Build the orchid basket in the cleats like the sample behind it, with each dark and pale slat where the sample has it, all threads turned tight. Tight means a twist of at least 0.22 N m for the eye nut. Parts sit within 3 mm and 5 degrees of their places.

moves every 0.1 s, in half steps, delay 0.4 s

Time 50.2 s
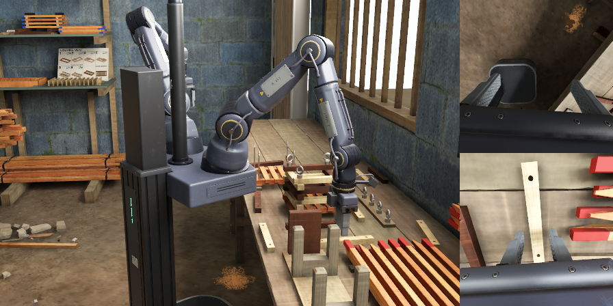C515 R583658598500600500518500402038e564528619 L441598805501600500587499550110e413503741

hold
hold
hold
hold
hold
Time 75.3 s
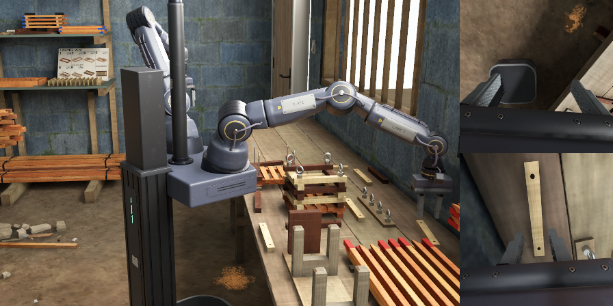C515 R653651615500600500400500506038e585562641 L441598805501600500587499550110e413503741

R497544493
R499548494
R498542496
R498530499
R498516499
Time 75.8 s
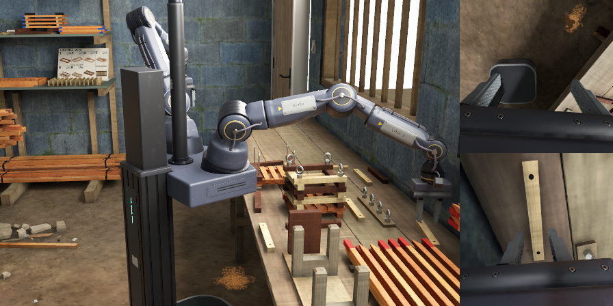C515 R652656614500600500400500506038e586565640 L441598805501600500587499550110e413503741

hold
hold
hold
R497498501500500500462
hold
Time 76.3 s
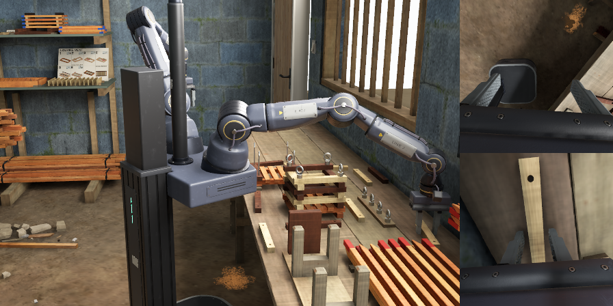C515 R652664614500600500400500506038e587571639 L441598805501600500587499550110e413503741

hold
hold
hold
hold
hold
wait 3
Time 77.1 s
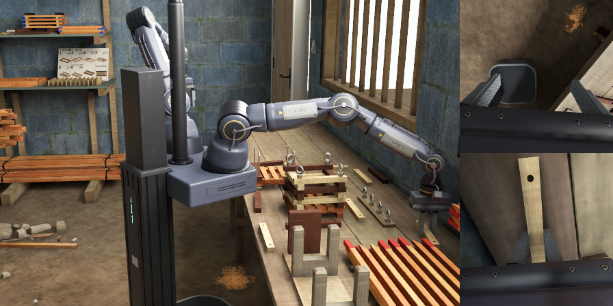C515 R652664614500600500400500506021e587571639 L441598805501600500587499550110e413503741

R500478500e498490511
R501460503
R507466519
R512484529
R509494523
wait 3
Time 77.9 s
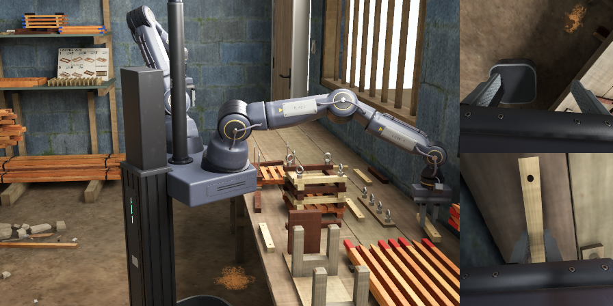C515 R654658617500600500400500506021e587568642 L441598805501600500587499550110e413503742

R498474499
R498446499
R497420501
R497404501
R498396499
R497392501
